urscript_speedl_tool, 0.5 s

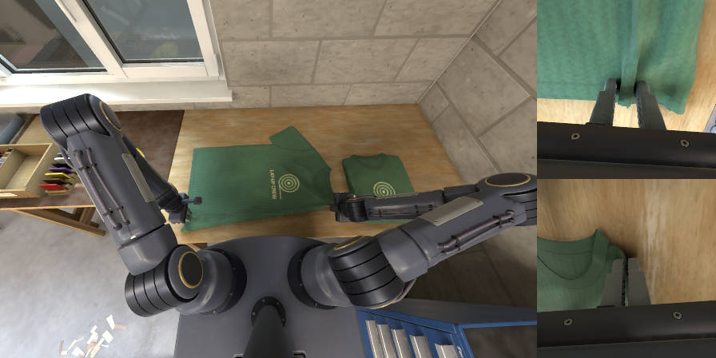R 283 796 310, -2 91 42, 3 42 -91, 4. L -346 810 267, -1 100 0, 4 0 -100, 21. Base. Head -2 61. Camera 1585, 0 87 48, 100 0 0

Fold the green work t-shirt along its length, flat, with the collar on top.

speedl(in_tool([0.000, 0.000, 0.000, 0.00, 0.00, 0.00]), a=5) # right
rq_move(244) # right
speedl(in_tool([0.000, 0.000, 0.000, 0.00, 0.00, 0.00]), a=5) # left
rq_move(224) # left
set_base([0.000, 0.000, 0.000])
set_head([0.00, 0.00])
